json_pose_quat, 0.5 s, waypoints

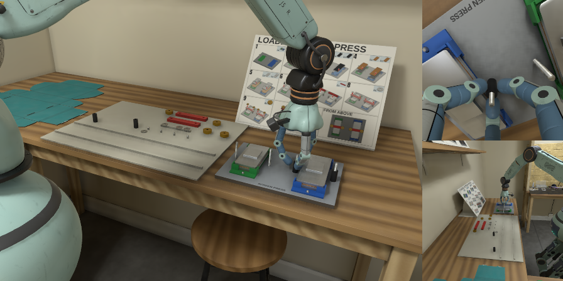R 445 -387 43, 2 -1 -100, 86 50 1, 16, tips 0 -16 146, 14 7 147, -14 8 146. Base. Camera -289 -496 424, 83 37 -42, 42 -91 3
{"arm": {"position": [0.445, -0.387, 0.043], "rotation": [0.013, 0.499, 0.867, -0.001], "gripper": 0.016, "thumb": [0.000, -0.016, 0.146], "index": [0.014, 0.007, 0.147], "middle": [-0.014, 0.008, 0.146]}, "base": [0.000, 0.000, 0.000]}

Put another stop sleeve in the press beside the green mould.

{"arm": {"position": [0.444, -0.387, 0.072], "gripper": 0.020, "thumb": [0.000, -0.019, 0.146], "index": [0.017, 0.009, 0.147], "middle": [-0.016, 0.009, 0.146]}}
